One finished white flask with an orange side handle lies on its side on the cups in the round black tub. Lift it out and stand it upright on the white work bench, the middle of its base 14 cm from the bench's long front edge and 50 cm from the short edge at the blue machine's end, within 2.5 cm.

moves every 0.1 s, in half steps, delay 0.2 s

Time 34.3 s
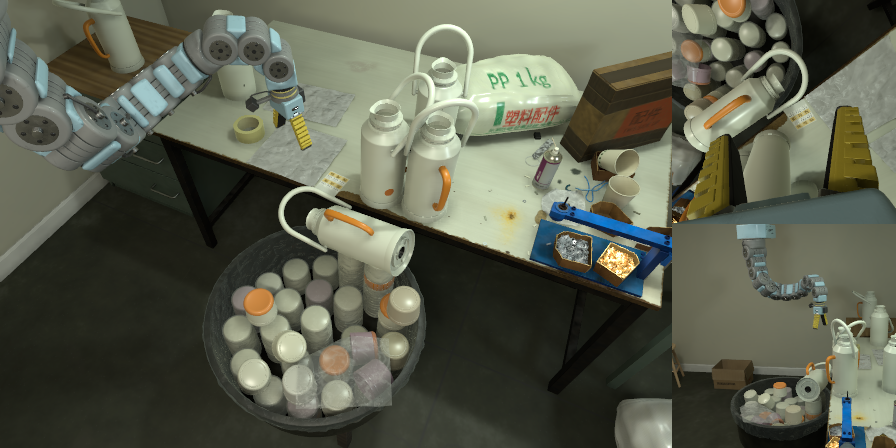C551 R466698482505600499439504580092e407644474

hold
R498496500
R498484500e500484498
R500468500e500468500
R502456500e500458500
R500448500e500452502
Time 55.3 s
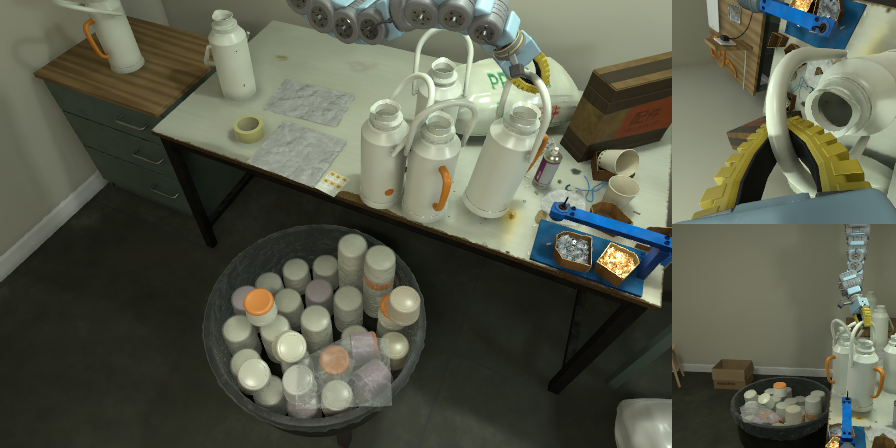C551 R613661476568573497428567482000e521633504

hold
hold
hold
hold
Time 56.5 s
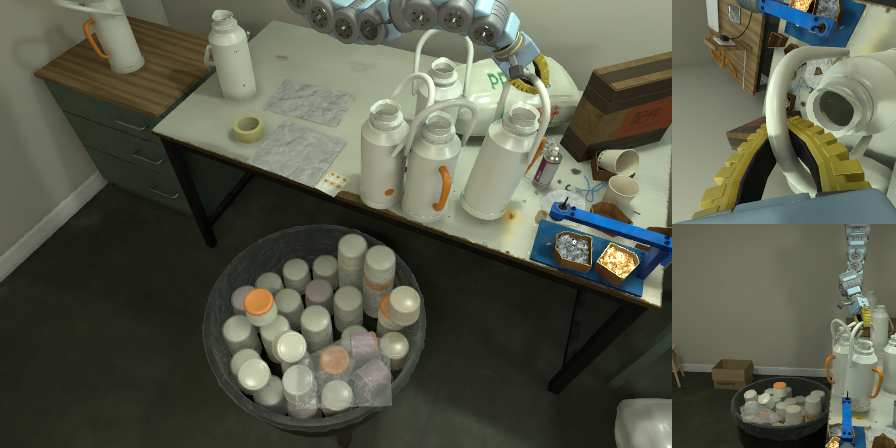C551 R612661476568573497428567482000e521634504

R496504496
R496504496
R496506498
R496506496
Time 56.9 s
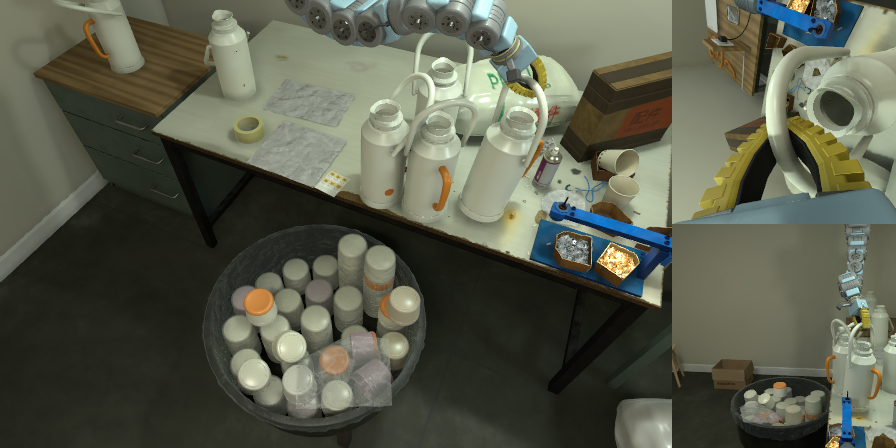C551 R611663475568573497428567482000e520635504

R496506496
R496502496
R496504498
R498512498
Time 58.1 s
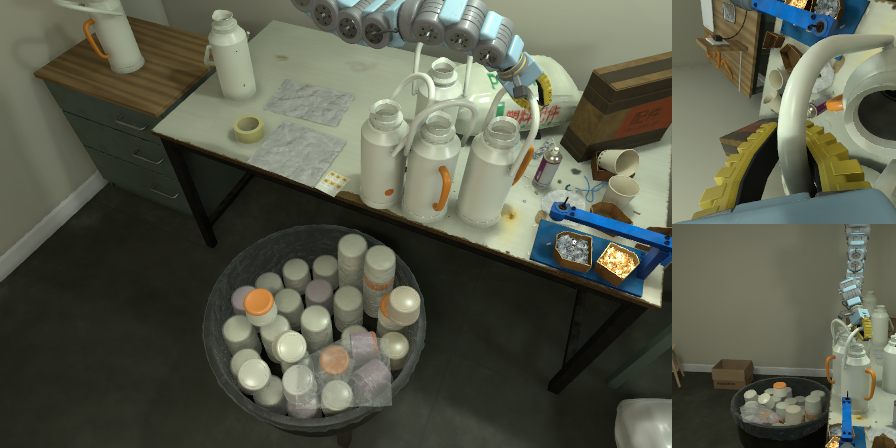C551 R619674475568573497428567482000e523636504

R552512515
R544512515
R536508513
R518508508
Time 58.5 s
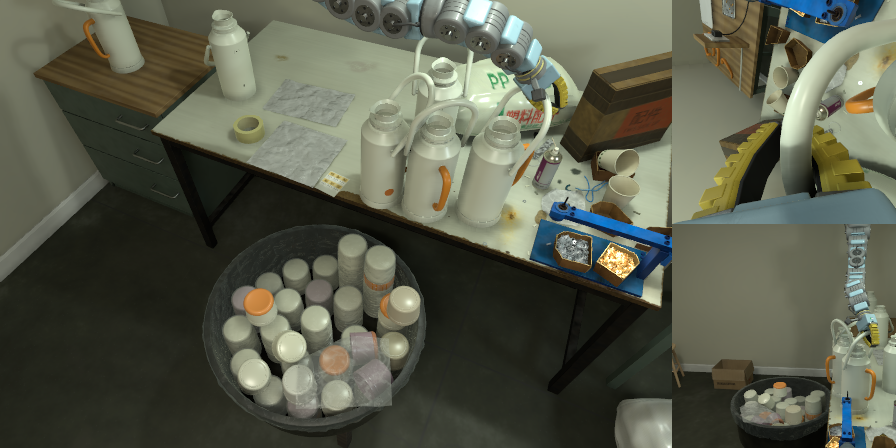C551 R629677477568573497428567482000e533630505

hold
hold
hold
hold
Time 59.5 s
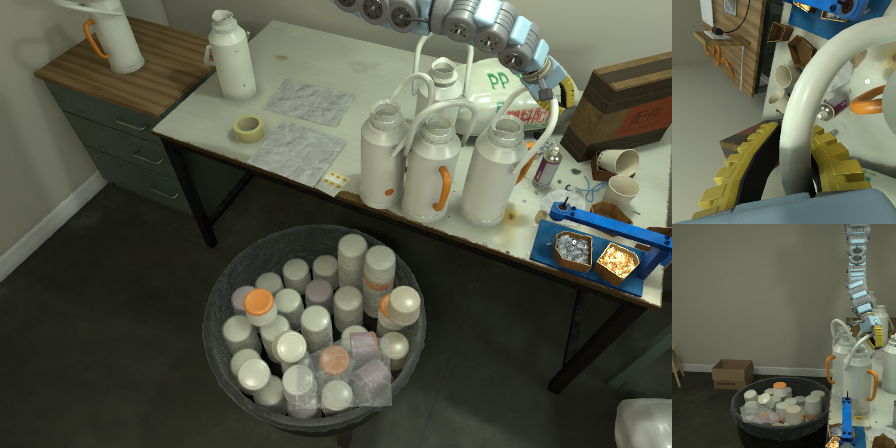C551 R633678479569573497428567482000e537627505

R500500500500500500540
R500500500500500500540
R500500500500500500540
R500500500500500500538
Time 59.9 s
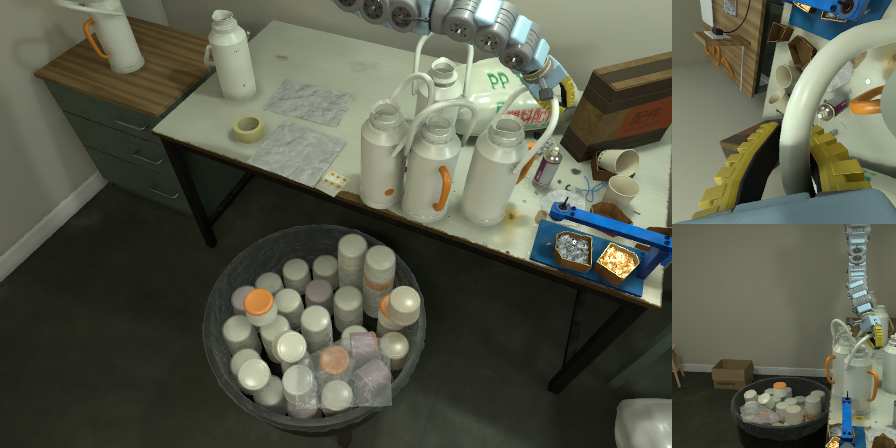C551 R634678479569573497428567482000e537627505

hold
hold
R500498500
R490488500
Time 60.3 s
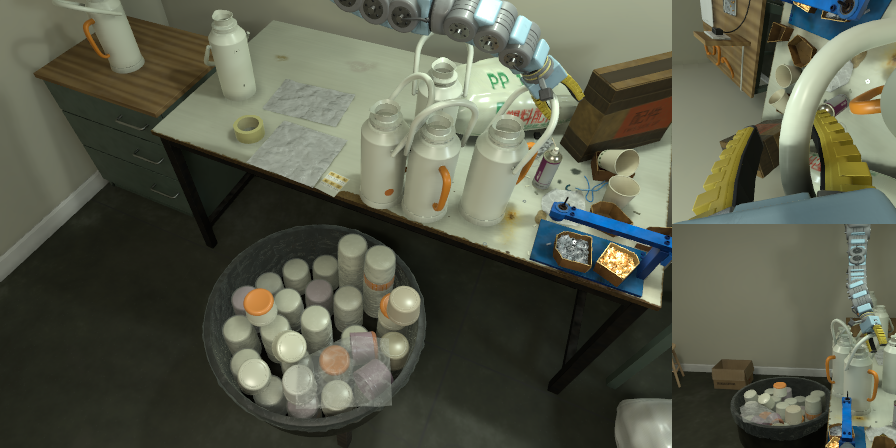C551 R634678479568573497428567482052e537627505

R478478501
R464466503
R454454503
R448442503
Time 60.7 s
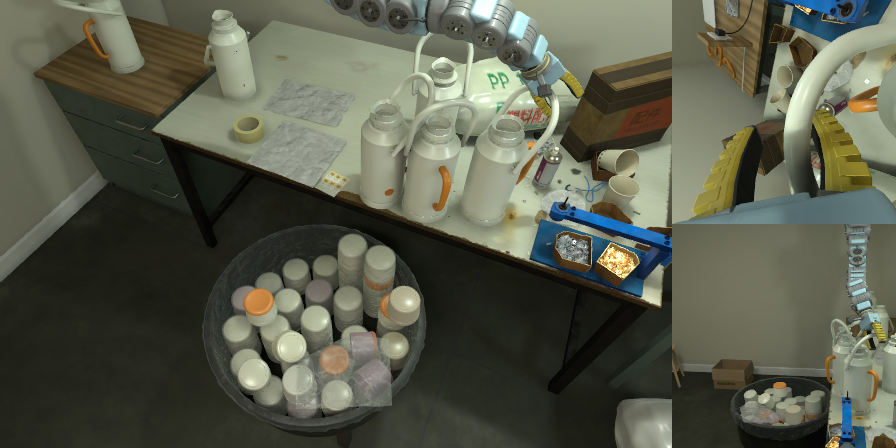C551 R631675479569573496428567482052e535629506

R448436505
R452434503
R458436501e474486483
R470452501e482486486
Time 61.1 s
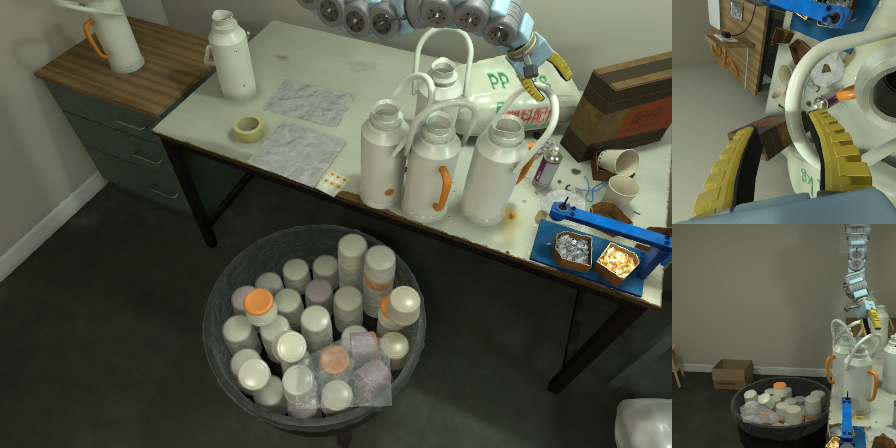C551 R620662480569572496428567482052e526632507

R480472502e492488488
R490486502
hold
hold
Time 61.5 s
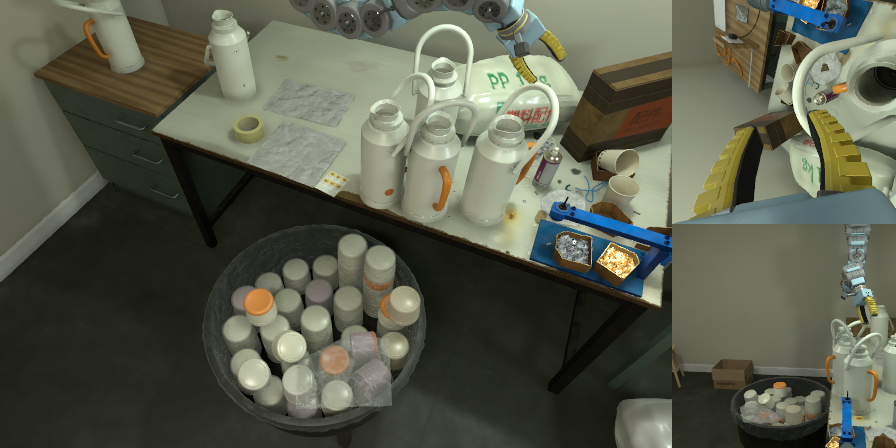C551 R613651480569572496428567482052e522629505

hold
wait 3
R498502500
hold
hold
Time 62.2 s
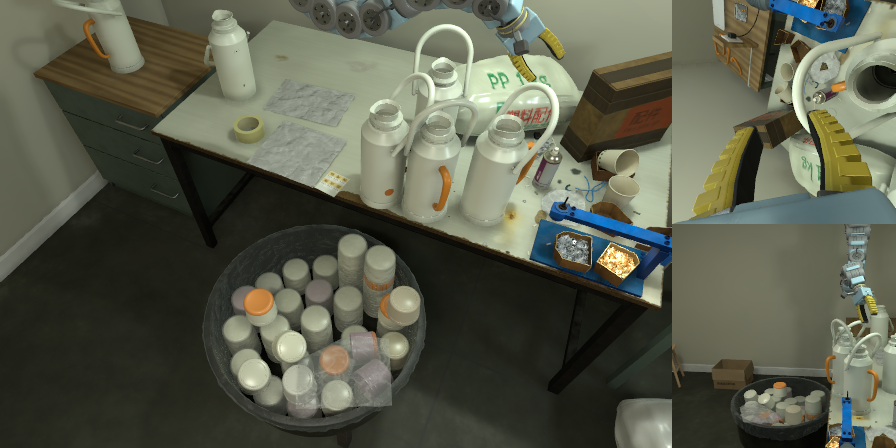C551 R613650480569573497428567482052e522629504

hold
hold
hold
hold
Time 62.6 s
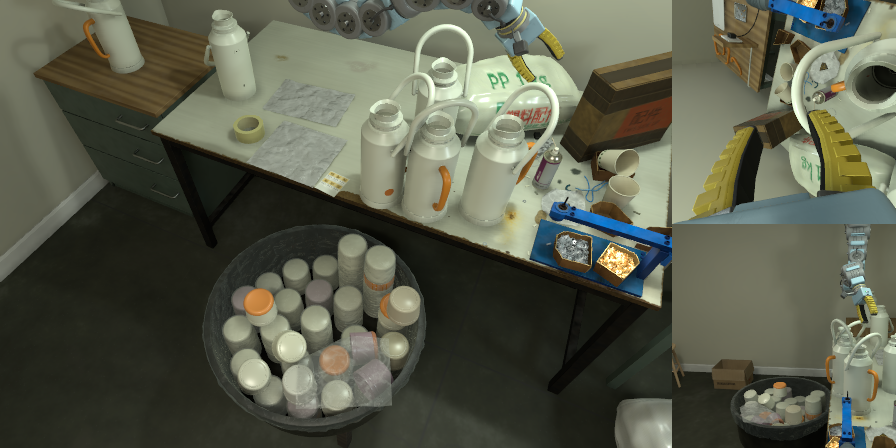C551 R612650480568573497428567482052e522629504

hold
hold
hold
hold
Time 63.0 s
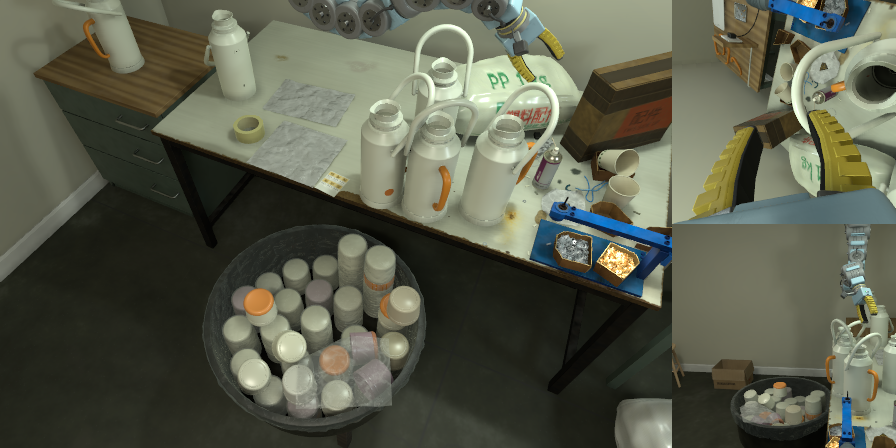C551 R612650480568573497428567482052e522629504

done
